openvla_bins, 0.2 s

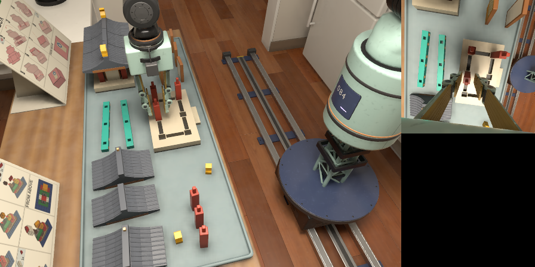R -140 -89 971, 1 64 76, 97 -18 15, 40. Camera 771, 0 -65 -76

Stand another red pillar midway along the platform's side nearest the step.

128 128 128 128 128 128 58
